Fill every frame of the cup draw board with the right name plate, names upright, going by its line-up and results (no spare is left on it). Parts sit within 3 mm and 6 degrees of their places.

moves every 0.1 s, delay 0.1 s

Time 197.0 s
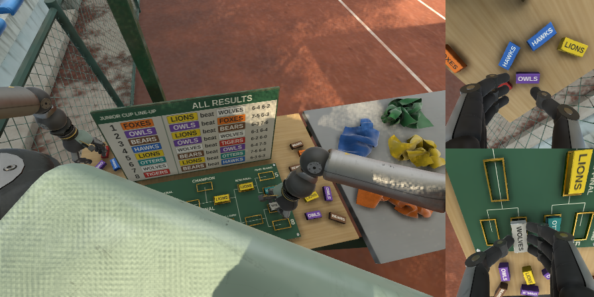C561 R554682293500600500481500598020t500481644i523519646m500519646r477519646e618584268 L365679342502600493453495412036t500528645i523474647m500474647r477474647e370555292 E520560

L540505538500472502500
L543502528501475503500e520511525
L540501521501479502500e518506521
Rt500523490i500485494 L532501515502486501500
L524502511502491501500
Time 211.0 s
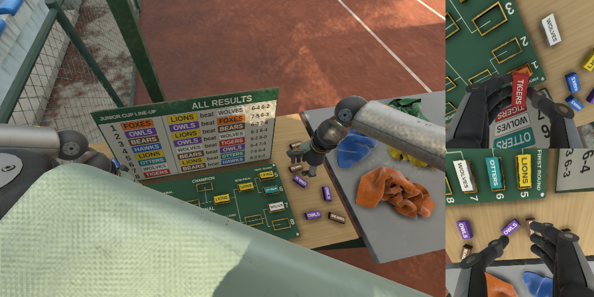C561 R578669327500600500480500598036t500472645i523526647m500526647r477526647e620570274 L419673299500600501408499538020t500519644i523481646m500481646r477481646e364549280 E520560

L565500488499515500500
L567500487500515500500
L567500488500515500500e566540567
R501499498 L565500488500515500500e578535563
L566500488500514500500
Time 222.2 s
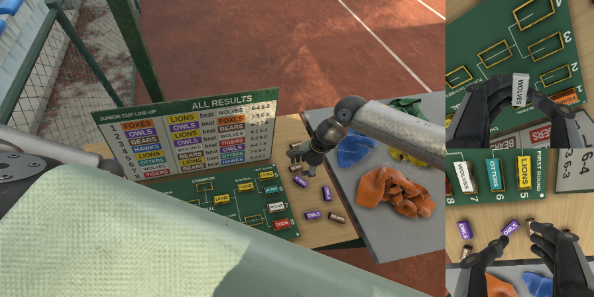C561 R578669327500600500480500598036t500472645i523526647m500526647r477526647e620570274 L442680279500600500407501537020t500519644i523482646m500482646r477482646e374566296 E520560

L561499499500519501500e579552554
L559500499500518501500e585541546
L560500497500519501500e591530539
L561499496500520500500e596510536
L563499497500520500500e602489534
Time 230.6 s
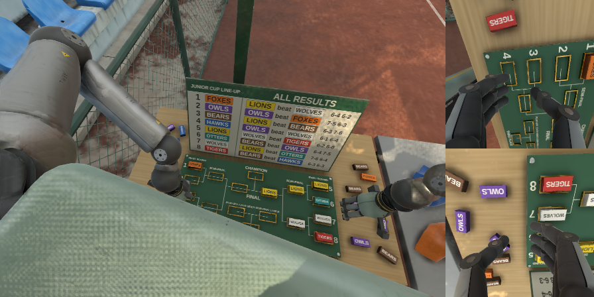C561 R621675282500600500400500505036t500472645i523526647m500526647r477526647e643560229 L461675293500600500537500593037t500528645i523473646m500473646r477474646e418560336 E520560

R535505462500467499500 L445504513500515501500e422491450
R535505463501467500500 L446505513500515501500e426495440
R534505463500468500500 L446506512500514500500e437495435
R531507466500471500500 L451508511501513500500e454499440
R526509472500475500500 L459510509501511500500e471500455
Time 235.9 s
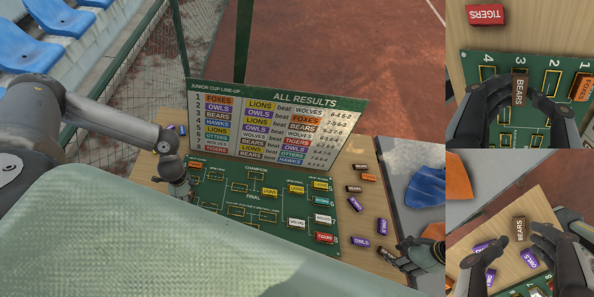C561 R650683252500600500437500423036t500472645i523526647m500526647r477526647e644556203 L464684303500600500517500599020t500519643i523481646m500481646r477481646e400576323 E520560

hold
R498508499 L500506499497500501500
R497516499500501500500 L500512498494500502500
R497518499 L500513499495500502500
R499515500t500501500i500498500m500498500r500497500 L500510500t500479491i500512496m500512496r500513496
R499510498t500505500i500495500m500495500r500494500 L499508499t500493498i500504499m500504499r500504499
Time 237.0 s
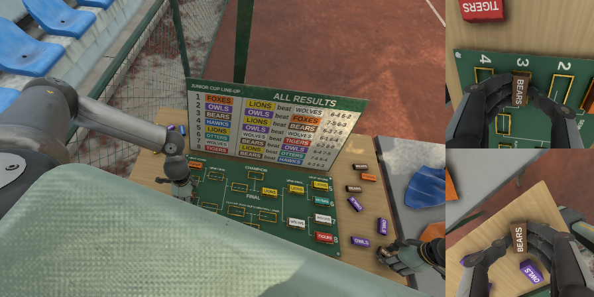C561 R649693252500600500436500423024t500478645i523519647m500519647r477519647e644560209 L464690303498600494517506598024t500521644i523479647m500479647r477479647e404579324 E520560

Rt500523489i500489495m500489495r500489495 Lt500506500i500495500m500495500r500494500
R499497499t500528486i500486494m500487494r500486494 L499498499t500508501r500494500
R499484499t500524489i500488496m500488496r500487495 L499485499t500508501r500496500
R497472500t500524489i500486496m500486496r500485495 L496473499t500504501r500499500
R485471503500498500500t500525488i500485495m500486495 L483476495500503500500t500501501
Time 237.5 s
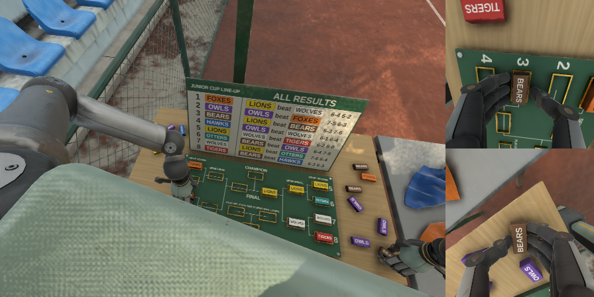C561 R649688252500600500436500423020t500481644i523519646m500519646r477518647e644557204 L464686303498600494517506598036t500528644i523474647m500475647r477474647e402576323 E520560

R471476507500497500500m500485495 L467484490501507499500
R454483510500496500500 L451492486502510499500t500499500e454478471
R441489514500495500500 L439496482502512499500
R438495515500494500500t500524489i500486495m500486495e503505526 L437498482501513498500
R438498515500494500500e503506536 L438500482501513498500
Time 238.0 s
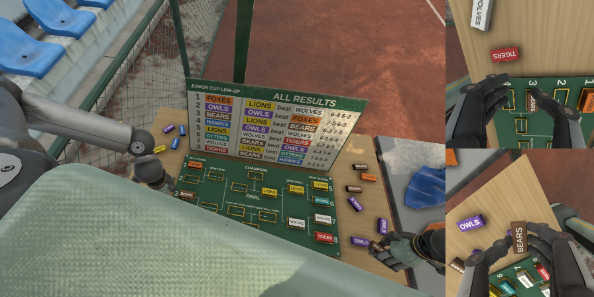C561 R627679258500600500442500419020t500481644i523519647m500518646r477518647e645556207 L441680296498600497532504595036t500528645i523474647m500474647r477474647e377563304 E520560

R438499516500494500500e501510543 L444503483502512499500
R439500515500494501500 L454505487502510499500
R437500515500494501500 L464507490502508500500
R438500515500495500500 L474507492501506500500
R437500516500494500500 L482506494500504500500
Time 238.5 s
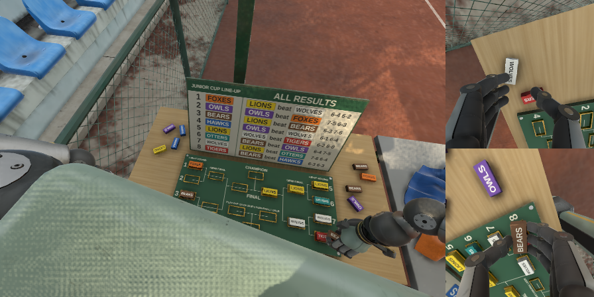C561 R593679266500600500451500413020t500481644i523519647m500518646r477518647e642565234 L416682289499600500549501587036t500528645i523474647m500474647r477474647e365552284 E520560

R438500515500494501500e473519566 L489505496501502500500
R438499514499494501500e466519566 L495503497501501500500
R438499514500494500500e458521564 L497501498500501500500
R437500514500494500500
R437499515500494500500t500523490m500487495r500486495
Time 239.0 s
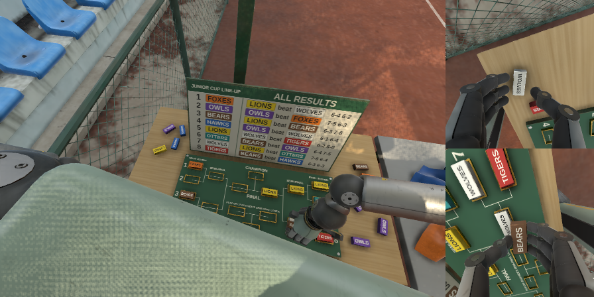C561 R559679274500600500462500408020t500481644i523519647m500518646r477518647e622576268 L412684288500600500552500585036t500528645i523474647m500474647r477474647e365551282 E520560

R437499515500495500500
R439499515500495500500e441510543
R438500515500494501500e435499542
R438500515501494500500e434497536
R438499515501494500500e433497528
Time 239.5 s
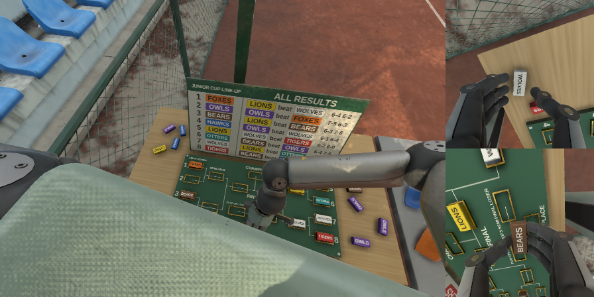C561 R525679283500600500472500404020t500481644i523519647m500518646r477518647e588580291 L412684287500600500552500585036t500528645i523474647m500474647r477474647e365551282 E520560

R440499513500494500500e436492522
R447501512500495501500e444494513
R456504510500495501500
R465506508501496501500
R475506506e475510497
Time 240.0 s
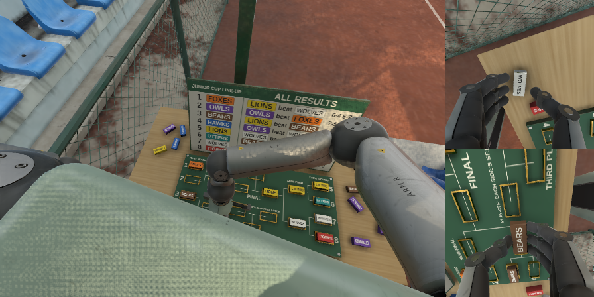C561 R496681290500600499481500402020t500481644i523519647m500518646r477518647e561579297 L413684287500600500552500585036t500528645i523474647m500474647r477474647e366551282 E520560

R484505504500498500500e484510496
R490504501e489505498
R495502500
R499500500
R500500499501500501500
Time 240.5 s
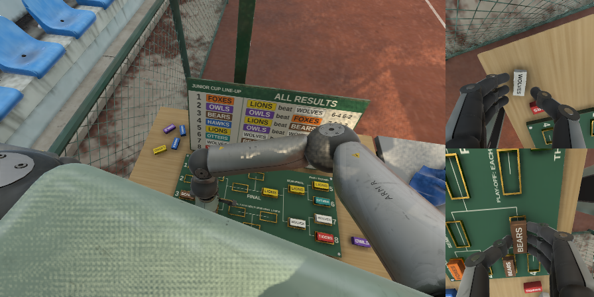C561 R489683292500600499483499401020t500481644i523519647m500518646r477518647e556582296 L412684287500600500552500585036t500528645i523474647m500474647r477474647e366551282 E520560

hold
hold
R501499499
hold
hold
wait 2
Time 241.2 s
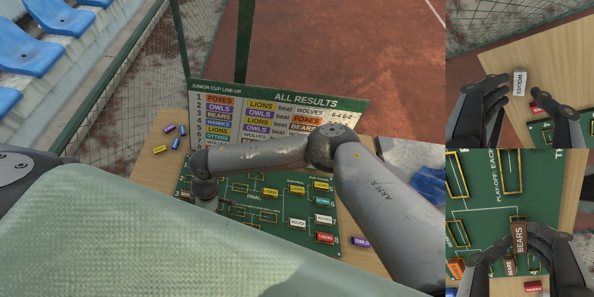C561 R489683292500600500483500401020t500481644i523519647m500518646r477518647e556582296 L412684287500600500552500585036t500528645i523474647m500474647r477474647e366551282 E520560

R502499498 L502499498
R503499498
hold
hold
hold
R499507500500499499500 L502507498
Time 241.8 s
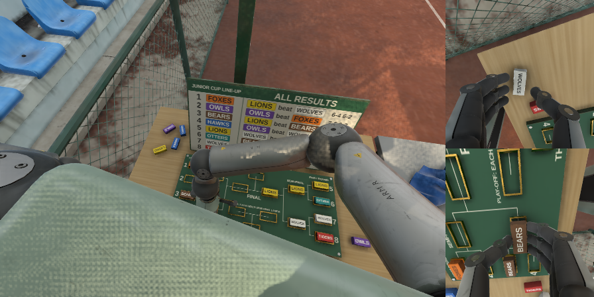C561 R489683292500600500483500401020t500481644i523519647m500518646r477518647e557582296 L413684287500600500552500585036t500528645i523474647m500474647r477474647e366551282 E520560

R498513500 L503515498
R499513500500499500500 L502517498
R500510500t500517493i500489496m500490497r500489496 L501515499t500499500i500502500m500502500r500502500
R501507499t500506498i500496499m500497499r500496499 L501510499t500495500i500505500m500505500r500505500
R500504498t500499500i500501500m500501500r500501500 L501506499t500492500r500508500
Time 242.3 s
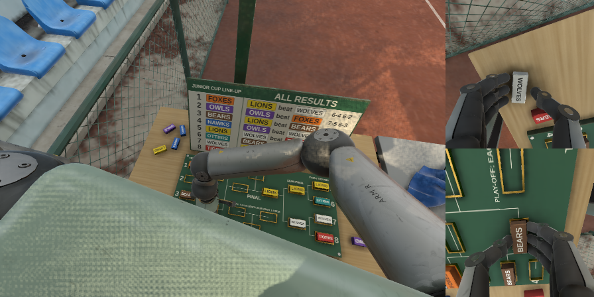C561 R489689292500600500485500401020t500480644i523519647m500518646r477518647e555584294 L414692287500600500552500585035t500528645i523475647m500475647r477474647e368556287 E520560

R500502499 Lt500495500i500505500m500505500r500505500
Ri500501500m500501500r500502500 Lt500495500i500505500m500505500r500505500
Rt500500499i500502501m500501500 Lt500495500i500505500m500505500r500504500
Rt500498500i500504501m500503500r500504501 Lt500494498i500503499m500502499r500503499
Rt500494500i500508501m500506500r500508501 Lt500482493i500508497m500508497r500509497
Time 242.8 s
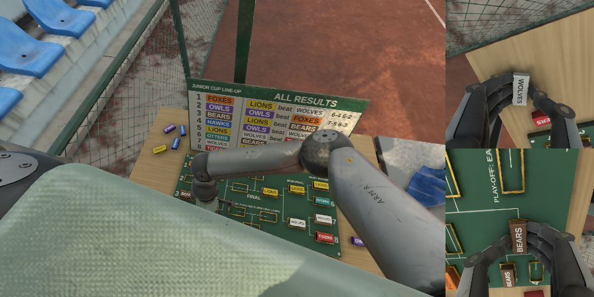C561 R489689292501600500485500401025t500477644i523519646m500521647r477520647e554585294 L413693287500600500552500585023t500522645i523481647m500481647r477481647e369558289 E520560

R501499498t500493500i500510501r500506500 L500497499t500472486i500514494m500514494r500515494
R501487498t500495501i500510501 L501485498
R503473499t500498501i500503500 L503473498i500515495m500515495r500515495
R516474499500503500500i500499500 L514471498500499500500t500475488
R532484499500506500500 L528477497500497500500t500474488
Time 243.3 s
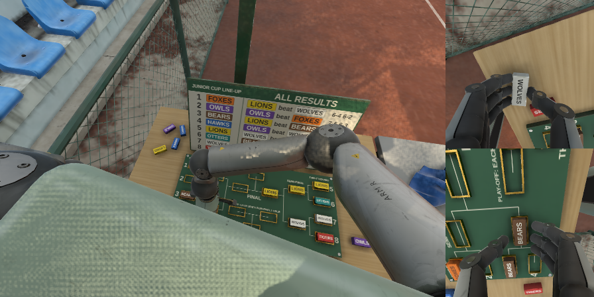C561 R490682292500600500485500401036t500472645i523529647m500526647r477526647e556582295 L414685287500600500552500585020t500519644i523481646m500481646r477482646e367553285 E520560

R548491500500509500500 L546484497500496500500
R559495501500510500500 L559490498500495500500
R564498502500511500500i500499500 L564495498500495500500
R563499501500511500500 L562498497500495500500
R562499499500511500500e557489481 L562499495500495500500t500476489
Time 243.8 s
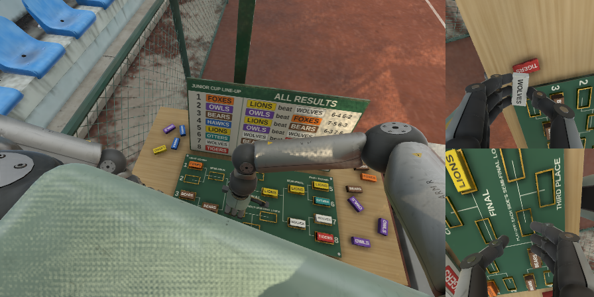C561 R518679293500600500467500406036t500472645i523526647m500526647r477526647e582578294 L441679286500600500545500589020t500519644i523481646m500481646r477482647e375564299 E520560

R563499499500511500500e556487477 L563500495500494500500
R563500500500511500500e554487472 L563500496500494501500m500514495
R563500500500511500500 L563499496500494501500i500514495e588529538
R563500500500511500500 L563499496500495500500e590513531
R562499500500511500500 L563499495500495500500e594497528
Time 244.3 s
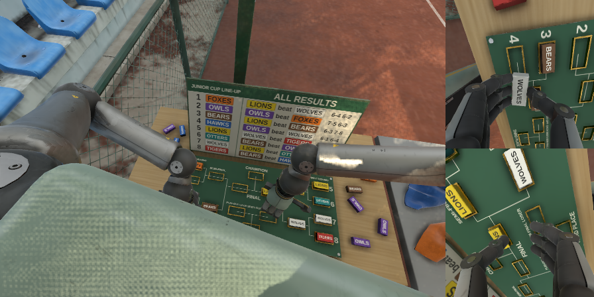C561 R552679294500600500448500415036t500472645i523526647m500526647r477526647e612572280 L475679285500600500536500593020t500519644i523481646m500481646r477482646e414585325 E520560

R562499501500511500500 L562499495500494500500e592486520
R562500500500511500500 L561499496500494500500e580489507
R562499500500511499500 L561499496500495500500e571489499
R561499500500511499500 L561499495500495500500e562493492
R562499501500511500500 L562499496500495499500e557493487
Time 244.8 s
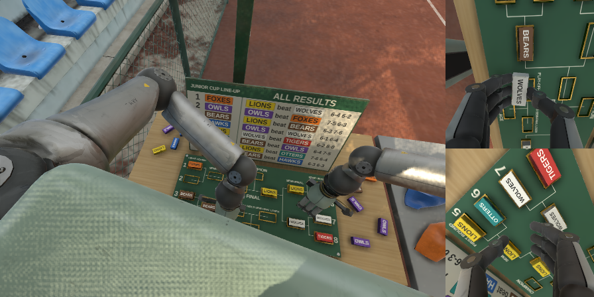C561 R590679295500600500430500429036t500472645i523526647m500526647r477526647e634563255 L512680284499600500526500597020t500519644i523481646m500481646r477482646e466581333 E520560

R560499502500511500500 L559499496500495499500e552489486
R561499502500511499500 L553501497500496499500e545492484
R559500501500511499500 L543504498500496499500
R552502501500510499500 L532506498500497499500
R543504501501508500500 L523506498500498500500
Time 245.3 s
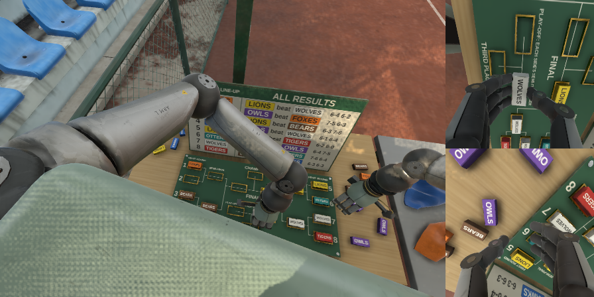C561 R622680297500600499417500445036t500472645i523526647m500526647r477526647e639560243 L538682283500600500518500598020t500519644i523481646m500481646r477482646e487579325 E520560

R533506500501506500500 L515505499
R525507499500505499500 L509503499500499499500
R516505500500503499500 L505502499
R508503501500502499500
R503501500 L499500500
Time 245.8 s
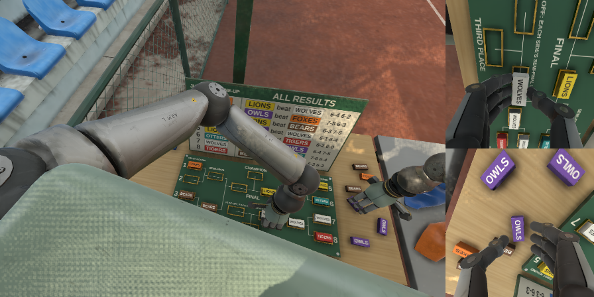C561 R635683297500600500412500452036t500472645i523526647m500526647r477526647e640561241 L544684283500600500517500599020t500519644i523481646m500481646r477482646e491580322 E520560

R501500499
hold
hold
hold
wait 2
R497499500 L497499500
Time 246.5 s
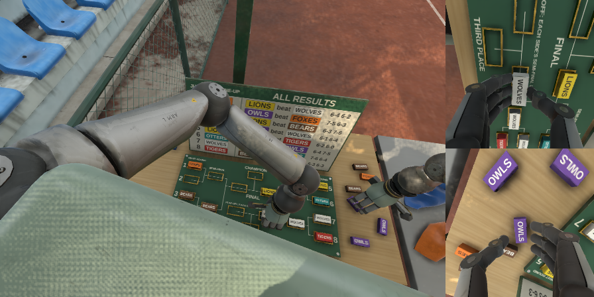C561 R636684297500600500412500452036t500472645i523526647m500526647r477526647e640562241 L544684283500600500517500599020t500519644i523481646m500481646r477482646e491580322 E520560

hold
R497498500
hold
hold
R498507500500501500500 L499506500498501501500
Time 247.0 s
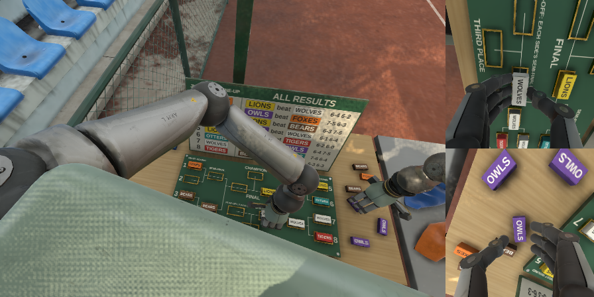C561 R635683297500600500412500452036t500472645i523526647m500526647r477526647e640562241 L544684283500600500517500599020t500519644i523481646m500481646r477482646e491580322 E520560

R497515500 L499512500496501501500
R497517500 L499512499497501500500
R498515500t500503500i500498500m500498500r500498500 L498509499t500482493i500511497m500511497r500512496
R498511499t500506500i500495500m500495500r500495500 L498507499t500494498i500504499m500504499r500504499
R498506499i500495500r500491500 L499505499500500500500t500501500i500499500m500499500r500499500
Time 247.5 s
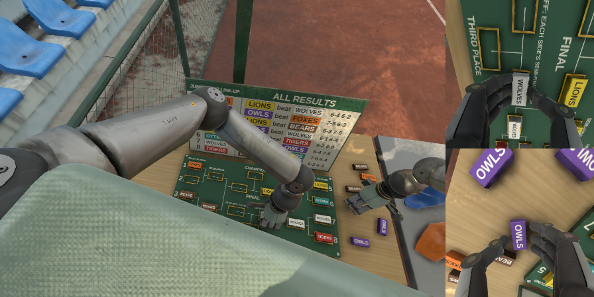C561 R635691297500600500412500453035t500473645i523525647m500525647r477526647e638566244 L544689283499600496518504598020t500519644i523481647m500481646r477482647e490583321 E520560

Rt500506500i500495500m500495500r500495500 L499502499
Rt500506500i500495500m500495500r500495500 Li500499500m500499500
R500499499i500495500m500495500r500496500 Lt500500499i500499500m500499500r500499500
Rt500507498i500497499m500498499r500496499 Lt500502500i500497500m500497500r500497500
Rt500518492i500491497m500492497r500491497 Lt500506500i500494500m500494500r500493500
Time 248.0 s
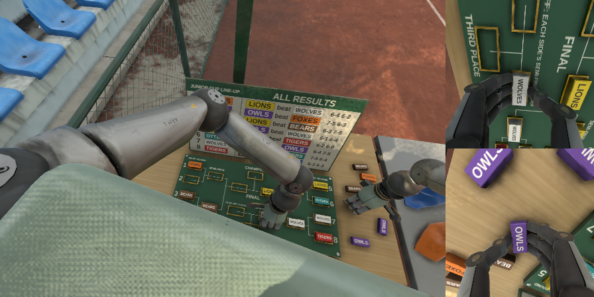C561 R634693297500600500412500453023t500479646i523520647m500519647r477519647e637567245 L544690283499600496518505598025t500522644i523479647m500479647r477480647e490584321 E520560

R499497499t500527487i500487495m500488495r500486495 L499497499t500507501r500492500
R499484499t500523489i500488495m500489496r500488495e503490499 L499485499t500505501i500497500r500496500
R496472500500501500500t500522490i500487495m500488496r500487495e505484496 L496473500
R485471503500507500500t500521491e504486495 L484476505500497500500
R472477505500514500500i500487496 L470484510500495500500
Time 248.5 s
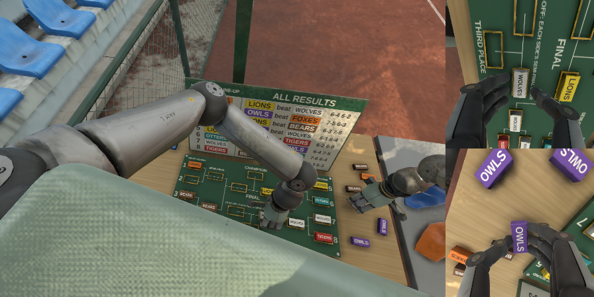C561 R632684298500600500410500457020t500481645i523519646m500519646r477518646e639562242 L541682284499600496516504599036t500528645i523474647m500474647r477474647e487579325 E520560

R456484509500520500500 L455492517500493500500
R444489511499525500500 L446495522501491500500e453493523
R439495512499527500500 L443498525501490500500e448491521
R438498512500527500500 L443499527500490501500
R439499511500527500500 L445500528500490501500
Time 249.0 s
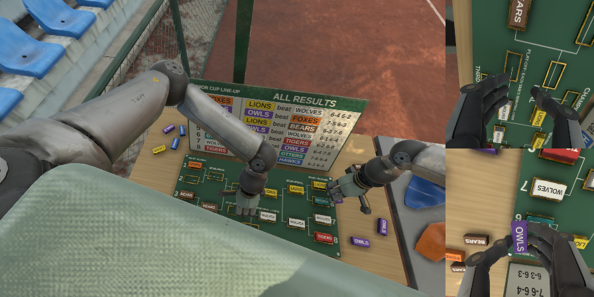C561 R607679303500600500400500495020t500481645i523519647m500519646r477518646e637564248 L517680294500600497502503600036t500528645i523474647m500474647r477474647e468577334 E520560

R440499511500527500500e480513533 L447500529501490500500
R440499511500527500500 L448499531501490500500
R439499511499527500500 L447499534500490501500
R439499512499527501500 L449500536500490500500e442483495
R440499512500527500500 L452500538501490500500
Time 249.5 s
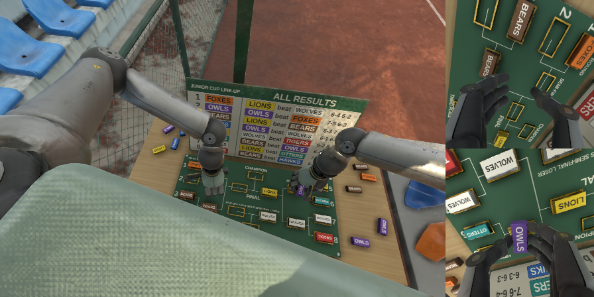C561 R572679310500600499413500549020t500481645i523519647m500519646r477518646e622574268 L486680313499600497481503598036t500528645i523474647m500474647r477474647e427569337 E520560

R439499512500528500500 L454499541501490500500
R439500511500528500500e458514532 L456499541501490500500
R439500511500528500500e454505535 L457498544501490500500
R441499511500527500500e451498534 L459499545500490500500
R440499512500527500500e448499530 L461499547500490501500
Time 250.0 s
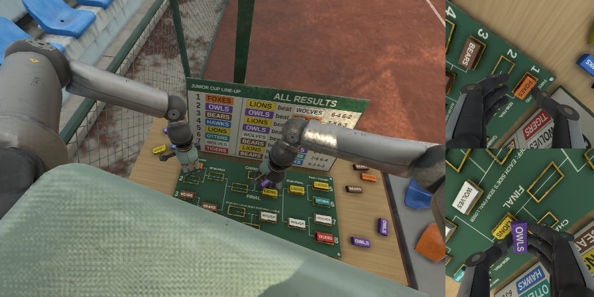C561 R538679316500600499448500586020t500481645i523519647m500519646r477518646e598579286 L462679337500600498462502593036t500528645i523474647m500474647r477474647e404561329 E520560

R442499512500527500500e447503523 L465499547501491500500
R443499511501527500500e445501520 L467499548501490500500
R443499510501526500500e444502515 L469498550501490501500
R450502509500523500500e448506508 L471498551501490501500
R458504507500520500500 L473498551501490500500
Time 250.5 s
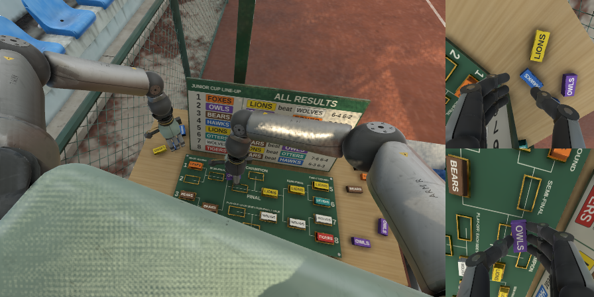C561 R507680322500600499495501600020t500481645i523519647m500519646r477518646e569581295 L444679364500600499445501584036t500528645i523474647m500474647r477474647e401559327 E520560

R468506505501516500500 L477501546501492500500
R477506504501511501500 L483504538501493500500
R485504502501507501500 L488506529501494500500
R491502501500505500500 L492506521501496501500
R495502499500503500500 L495505514501497501500
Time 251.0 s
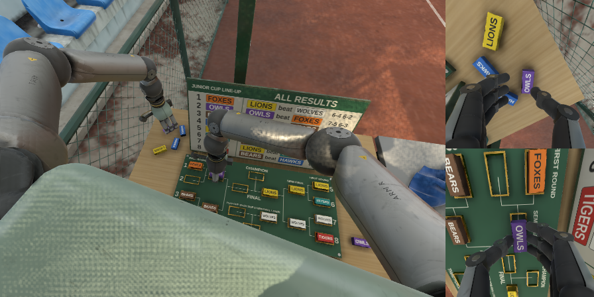C561 R495682325500600500514500599020t500481645i523519647m500519646r477518646e557584294 L434682383501600499436501577036t500528645i523474647m500474647r477474647e408562330 E520560

R498501499 L497503508501498500500
L498502503
L499500500
L500499499
hold
hold
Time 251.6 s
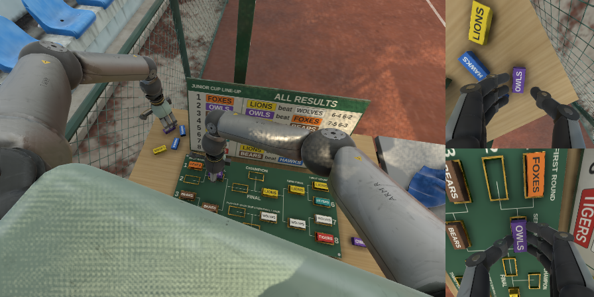C561 R494683325500600500516500599020t500481645i523519647m500519646r477518646e555584294 L433684387500600500434500575036t500528645i523474647m500474647r477474647e412565332 E520560

hold
hold
R501499498 L501498498
R503499498 L502498497
L502498497
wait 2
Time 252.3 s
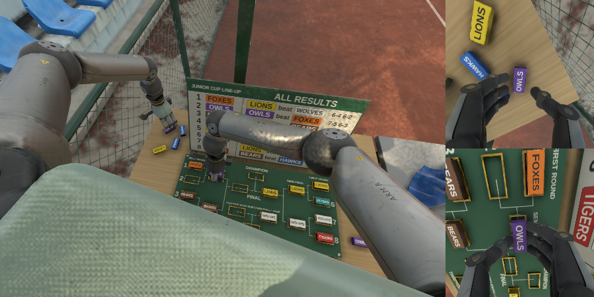C561 R495683325500600500516500599020t500481645i523519647m500519646r477518646e555584294 L433684387500600500434500575036t500528645i523474647m500474647r477474647e412565331 E520560

R501498497502500501500 L500508498
R501498496504500502500 L500517497
R502498497504500502500 L501518497
R502499497504499502500 L502515499t500498500i500502500m500502500r500502500
R501504497 L501510499t500494500i500505500m500505500r500505500
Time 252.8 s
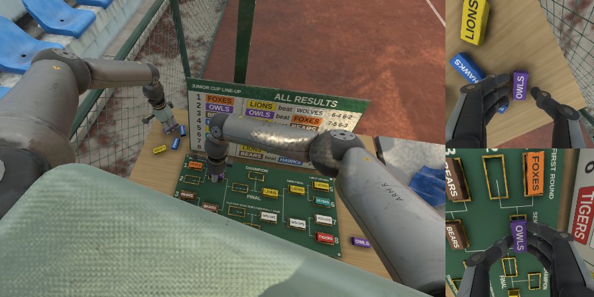C561 R495683324497600506515495599020t500481645i523519647m500519646r477518646e560585293 L433692386500600500434501575036t500528645i523474647m500474647r477474647e415570332 E520560

R501509498502500501500 L500505498i500505500m500509500r500509500
R500510498 L500502498t500494500i500505500m500505500r500505500
R500509498t500516494i500490497m500491497r500490496 Lt500494500i500505500m500505500r500505500
R500506499t500505498i500497499m500497499r500496499 Lt500495500i500505500m500504500r500504500
R501504499t500499500i500501500m500501500r500501500 Lt500488496i500506498m500507498r500506498
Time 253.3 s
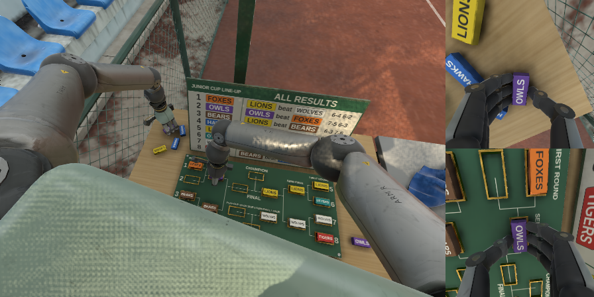C561 R495688324496600507515494599021t500480645i523519647m500519646r477519646e560588292 L433693386500600500434500575023t500522646i523480647m500481647r477481647e416571332 E520560

R501502499 Lt500477489i500511495m500513495r500512495
Ri500501500m500501500r500501500 L500496498t500474487i500513495m500514495r500514495
Rt500500499i500501500m500501500r500501500 L500484498t500478489i500511496m500512495r500511496
Rt500497500i500503500m500503500r500503500 L500472497500498500500t500478490i500512496m500514495r500513496e490481501
Rt500493500i500506500m500506500r500507500 L502472489500490500500
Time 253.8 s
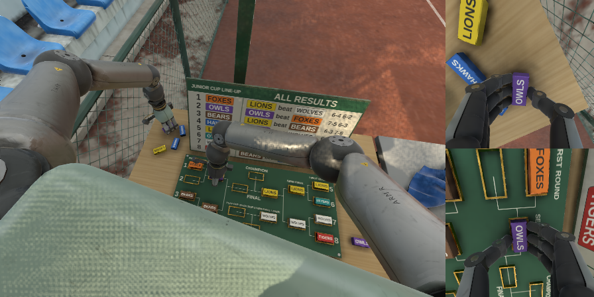C561 R495689324496600507515494599025t500478645i523521647m500521646r477521647e560588292 L433688386500600500433500574020t500519644i523481646m500482646r477482646e413567331 E520560

R501497498t500493500i500505500r500506500 L503478478500481500500t500477490i500513496r500514495
R501485498t500495500i500503500m500503500r500504500 L505484468500472500500
R503473499t500498500r500501500 L507486460500466500500
R516476498 L509491454500463500500
R532488495499499500500 L511497455500463500500
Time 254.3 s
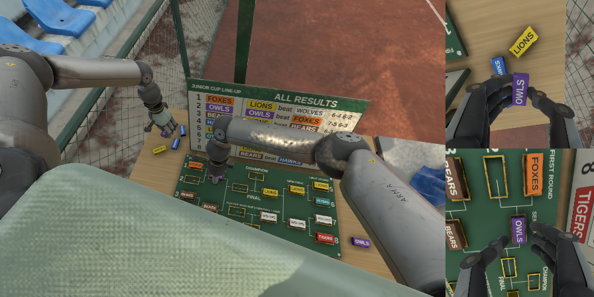C561 R498681324496600507515493599036t500472645i523526647m500526647r477526647e566585293 L436679369500600501405500530020t500519644i523481646m500482646r477482646e398562323 E520560

R548494495 L514499454499462500500e486502489
R558497494499499499500 L516499455499462500500e489501491
R561498493499499499500 L518499457500462500500e491503492
R561499493 L519500457500462500500
R560500493499499500500 L521500459500463499500
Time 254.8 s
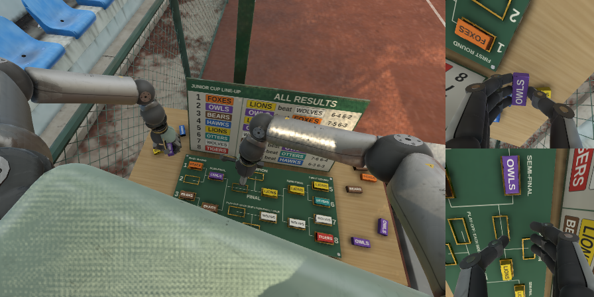C561 R528679322497600506514495599036t500472645i523526647m500526647r477526647e592582288 L445679345500600500409500459020t500519644i523481646m500482646r477482646e391564318 E520560

R560500493499499499500 L524500460500463499500
R560499493499499499500e540489479 L528500462500462500500
R561499494499499500500e539487477 L529501465499463500500
R561500494499499500500e536488475 L528503471500468500500
R562500493499499499500e533488474 L525505475500472500500
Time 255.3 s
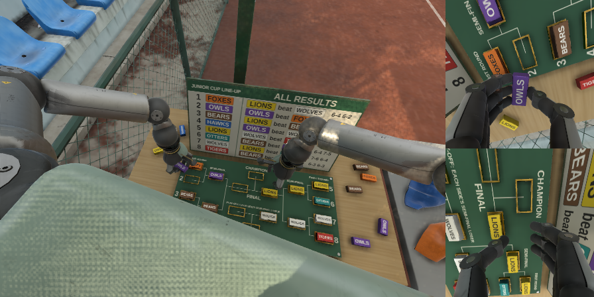C561 R561679319498600504511496599036t500472645i523526647m500526647r477526647e615577275 L459680327500600500454500411020t500519644i523481646m500482646r477482646e395571320 E520560

R562499494499499499500 L520506481500477500500
R562499493499499499500 L515505487500483500500
R562499493499499500500 L510504491500488500500
R561499494500499500500e520488476 L506503494500492499500t500478490e507502503
R560499494500498499500e516488480 L503501497
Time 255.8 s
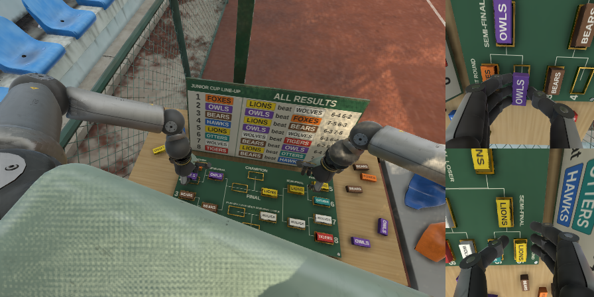C561 R594679316498600502509498600036t500472645i523526647m500526647r477526647e629571260 L466683320500600500482500402020t500519644i523481646m500482646r477482646e401576323 E520560

R562499494e513490483 L502500499500499500500
R561500493499499499500 L500500498500499500500
R559500494499499499500
R553502494
R544505495
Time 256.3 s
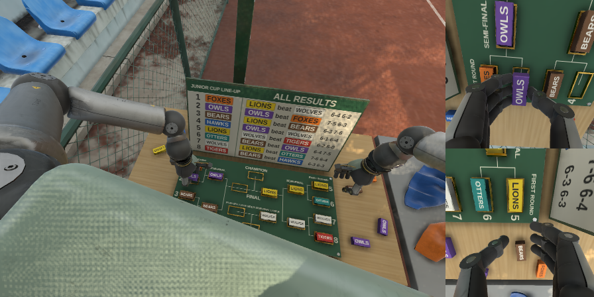C561 R624679314500600501507499600036t500472645i523526647m500526647r477526647e635567253 L467683320500600500484500401020t500519644i523481646m500482646r477482646e401576323 E520560

R533507496500499499500
R525507497
R516505498
R509503498499500500500
R504502498
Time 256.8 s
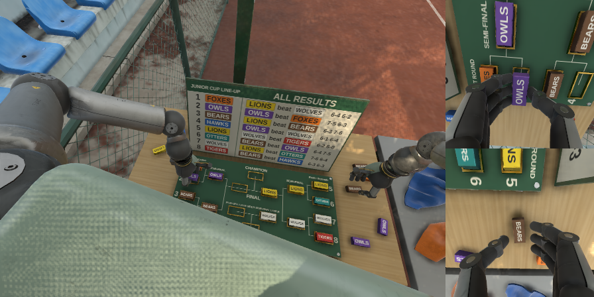C561 R639683313500600500506500600036t500472645i523526647m500526647r477526647e635568252 L467683320500600500484500401020t500519644i523481646m500482646r477482646e401576323 E520560

R501501499
hold
hold
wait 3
R498499499 L499500500
hold
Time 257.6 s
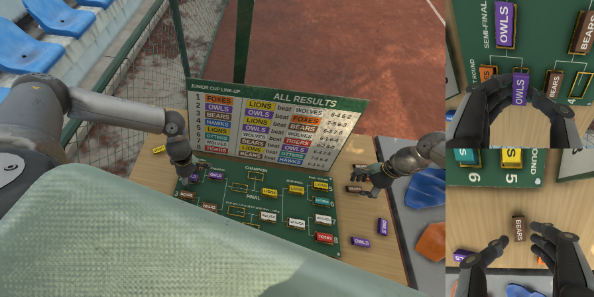C561 R640684313500600500506500600036t500472645i523526647m500526647r477526647e634569252 L467683320500600500483500401020t500519644i523481646m500482646r477482646e401576323 E520560

L499500500
hold
hold
R499507499 L499506499500501500500
R499515498 L498513498
R499518498e493508508 L499513498500501500500
